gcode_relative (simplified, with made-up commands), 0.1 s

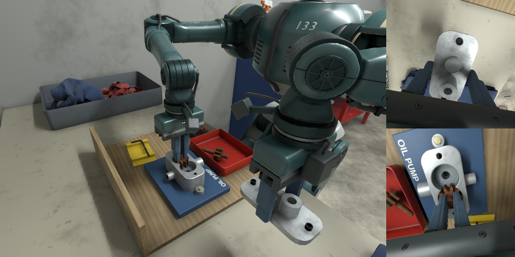R 447 5 86, 0 -1 -100, 100 1 0, 11. L 429 278 164, 0 1 -100, -100 -1 0, 58. Base. Camera 667 398 432, -47 -72 -51, -84 54 1

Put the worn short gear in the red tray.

T1 G91 G1 X0.0 Y0.1 Z15.9 A0.0 B0.0 C0.0 S0.4
T2 G91 G1 X0.0 Y0.0 Z0.0 A0.0 B0.0 C0.0 S47.9
